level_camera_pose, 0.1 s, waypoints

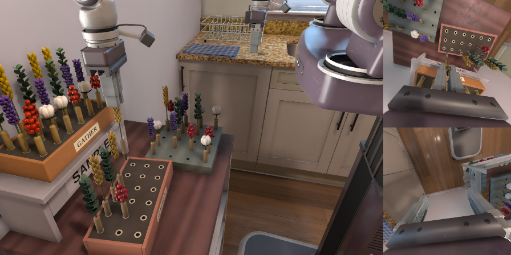R 232 263 970, 0 100 0, -32 0 -95, 94. L -174 259 524, 1 100 0, -14 0 -99, 11. Base. Camera 511, 0 54 84, 100 1 0
R558566493500600500468500405094 L456565381501600500486500401011 B500500500

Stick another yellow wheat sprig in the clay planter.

L458569375500600499487499401010
